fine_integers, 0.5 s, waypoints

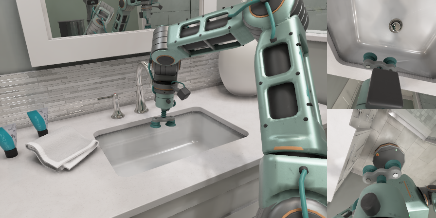R 458 10 1122, 0 0 -100, 0 -100 0, 40. L 435 553 924, -7 8 -99, 60 -80 -10, 40. Camera -232 329 1261, 88 29 -38, 30 -95 -4
45846,1006,112187,-31405,7,-4,4000,43495,55324,92378,-28881,-9648,683,4000

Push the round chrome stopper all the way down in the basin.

45822,998,112199,-31408,6,4,4000,45961,57302,81398,-27997,-11461,618,4000
